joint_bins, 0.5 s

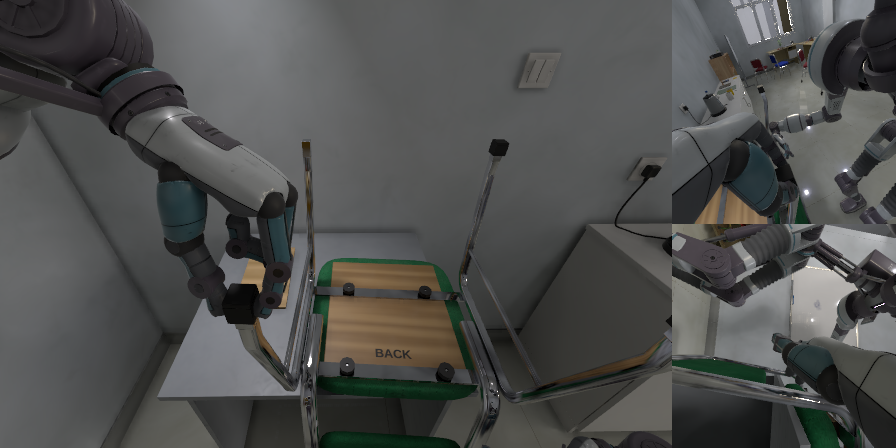R joints 10 22 23 98 111 -100 -153, 441 -319 696, 62 69 -37, -61 72 33, 0, tips 83 118 98, 33 101 130, 7 105 137. L joints 126 59 -74 131 133 -72 -13, 402 86 1191, -27 1 -96, 5 100 -1, 8, tips 25 -37 153, 25 -76 154, 9 -56 78. Torso joints 429. Base. Head 0 35. Camera 227 0 1399, 81 0 -58, 0 -100 0

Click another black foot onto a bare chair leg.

128 128 128 128 128 128 128 0 128 128 128 128 128 128 128 128 128 128 128 128 128 128 128 128 34 127 147 132 125 109 133 128 128 129 128 128 128 128 128 128
